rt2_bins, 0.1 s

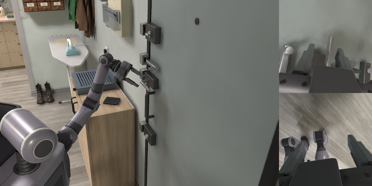R 376 -251 863, 0 0 -100, 0 -100 0, 94. L 375 544 1194, 90 -11 -42, -44 -31 -85, 48. Camera 676 -626 1752, -22 86 -46, 97 25 1

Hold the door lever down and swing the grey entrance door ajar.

0 128 128 122 128 128 128 0 128 128 122 128 128 128 125
